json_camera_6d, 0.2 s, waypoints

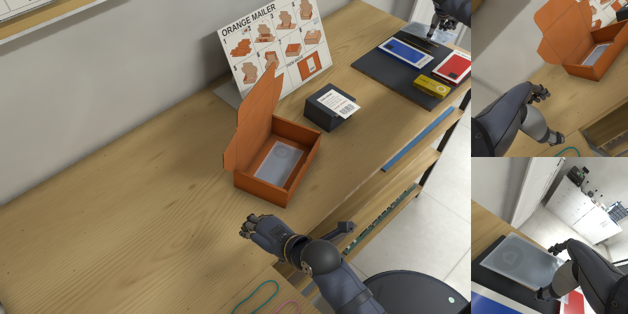R 739 -456 1603, -1 62 79, 74 -52 42, 87, tips 15 -3 125, 23 99 126, 6 99 125, -10 40 61, -21 39 55. L 75 196 1000, -15 48 87, 60 74 -30, 84, tips 15 3 124, 21 -96 125, 4 -96 125, -13 -97 122, -28 -96 107. Base. Camera 1855, 0 -65 -76
{"right": {"position": [0.739, -0.456, 1.603], "rotation": [-0.670, -0.589, 0.452, 0.742, -0.521, 0.422], "gripper": 0.087, "thumb": [0.015, -0.003, 0.125], "index": [0.023, 0.099, 0.126], "middle": [0.006, 0.099, 0.125], "ring": [-0.010, 0.040, 0.061], "little": [-0.021, 0.039, 0.055]}, "left": {"position": [0.075, 0.196, 1.000], "rotation": [0.787, -0.475, 0.395, 0.600, 0.740, -0.304], "gripper": 0.084, "thumb": [0.015, 0.003, 0.124], "index": [0.021, -0.096, 0.125], "middle": [0.004, -0.096, 0.125], "ring": [-0.013, -0.097, 0.122], "little": [-0.028, -0.096, 0.107]}, "base": [0.000, 0.000, 0.000]}

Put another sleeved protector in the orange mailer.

{"right": {"position": [0.738, -0.456, 1.603], "rotation": [-0.670, -0.590, 0.451, 0.742, -0.521, 0.421], "gripper": 0.072, "thumb": [0.015, 0.016, 0.126], "index": [0.023, 0.091, 0.128], "middle": [0.006, 0.087, 0.125], "ring": [-0.010, 0.040, 0.059], "little": [-0.021, 0.039, 0.054]}, "left": {"position": [0.075, 0.196, 1.000], "rotation": [0.786, -0.475, 0.395, 0.600, 0.740, -0.304], "gripper": 0.084, "thumb": [0.014, 0.003, 0.124], "index": [0.021, -0.096, 0.126], "middle": [0.004, -0.096, 0.125], "ring": [-0.013, -0.097, 0.122], "little": [-0.028, -0.098, 0.106]}, "base": [0.000, 0.000, 0.000]}
